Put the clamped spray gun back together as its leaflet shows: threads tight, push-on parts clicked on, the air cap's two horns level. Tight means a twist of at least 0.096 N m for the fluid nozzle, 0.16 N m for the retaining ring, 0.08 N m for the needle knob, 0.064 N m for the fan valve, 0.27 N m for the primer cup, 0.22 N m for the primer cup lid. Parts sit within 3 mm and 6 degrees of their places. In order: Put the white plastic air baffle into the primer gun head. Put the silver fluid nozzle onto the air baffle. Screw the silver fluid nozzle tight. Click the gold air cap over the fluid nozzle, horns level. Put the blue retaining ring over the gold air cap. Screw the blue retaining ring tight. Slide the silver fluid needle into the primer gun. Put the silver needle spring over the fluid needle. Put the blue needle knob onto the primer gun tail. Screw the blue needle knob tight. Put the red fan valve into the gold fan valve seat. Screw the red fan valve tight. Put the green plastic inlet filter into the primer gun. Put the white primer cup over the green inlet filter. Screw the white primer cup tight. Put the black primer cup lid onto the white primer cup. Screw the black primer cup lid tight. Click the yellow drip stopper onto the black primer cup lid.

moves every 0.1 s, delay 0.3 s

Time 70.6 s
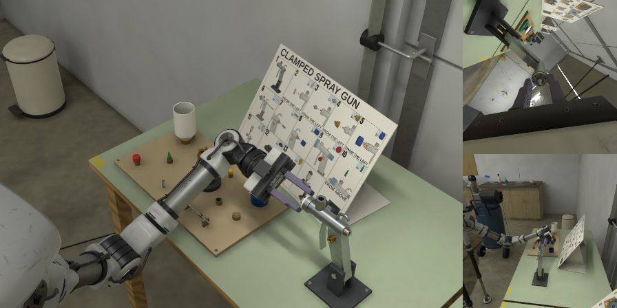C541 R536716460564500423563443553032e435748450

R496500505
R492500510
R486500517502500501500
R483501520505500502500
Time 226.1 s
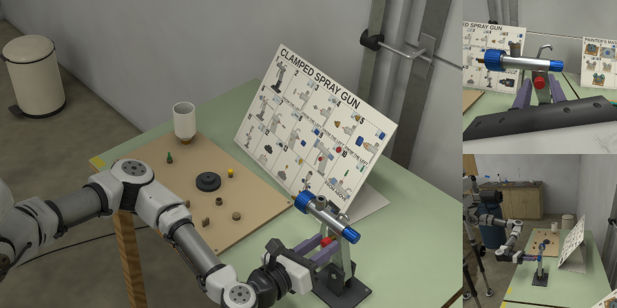C541 R546722439578501563557458430034e443716472

R499501500455501463500e486543478
R500501499455501463500
R500500500455500462500
R500501499455500462500e489534470
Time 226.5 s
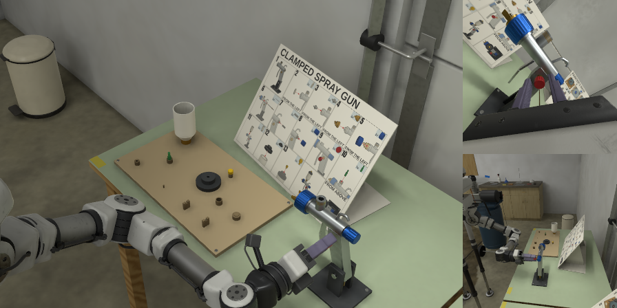C541 R546722439577500563520405475034e438736466

R500501500456500462500
R500500499456500462500
R500501500455500463500e492525470
R500501499455501463500
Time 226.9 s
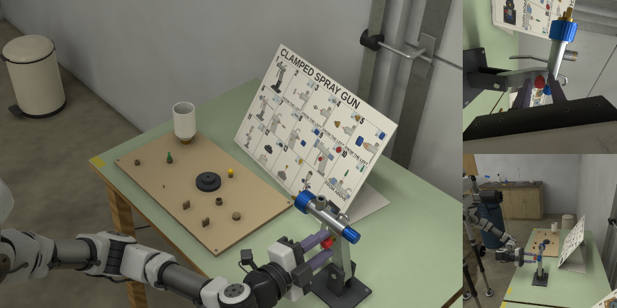C541 R546723439578500563471412537034e433751455

R499500500455500462500e494517474
R499501499455500462500
R500500500455500462500
R500500500455500462500e497510479
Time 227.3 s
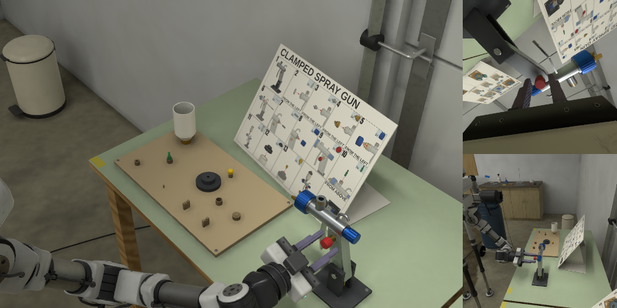C541 R546722439578500563439473575034e429761443

R500500500455500462500
R500500499455500463467
R500501499455501463500
R500500500458500465500e498505488
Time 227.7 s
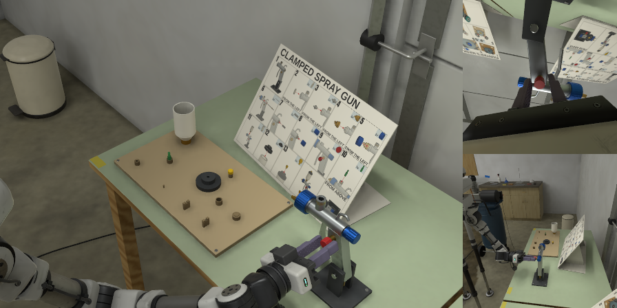C541 R546723439578500563446552566034e427766433

R500500500472500476500
hold
hold
hold
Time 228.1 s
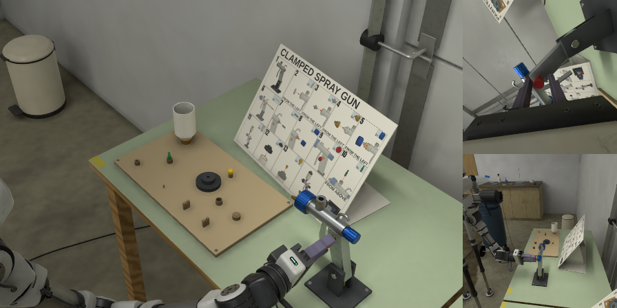C541 R546723439578500563485597518034e426769426

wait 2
R500502500518500515500
R500502501536500530500
R500501501547500539500e502494517
R500501501548499540500
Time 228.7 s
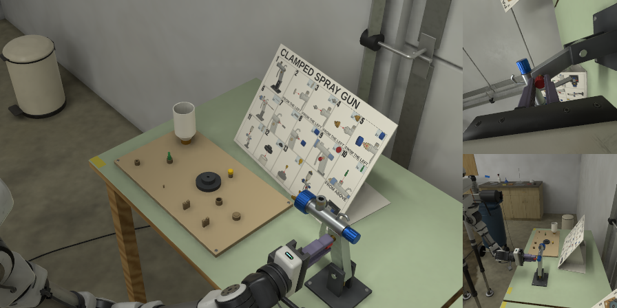C541 R546722439578499563494600508019e427769426

R500501501549500540500
R500501500549500540500e503490522
R501500500548500539500
R501500500548500539500e504485528
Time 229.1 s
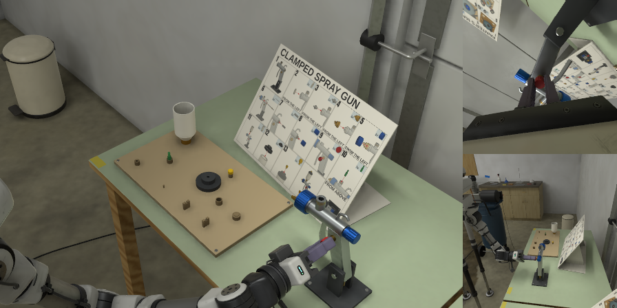C541 R546722439578500563454569556019e427767431

R501500500547501539500
R501500500547501539500e505479531
R501500500547501539500
R501499500548501539500e508471534
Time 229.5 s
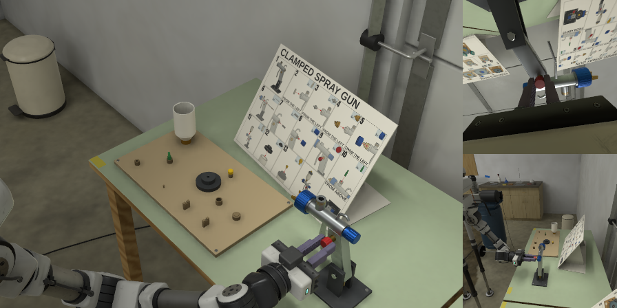C541 R546722439577500563437491577019e429763440

R501499500548501539500
R501499500547501539500e511464533
R501499500547500539500
R502499500548500539500e513456529
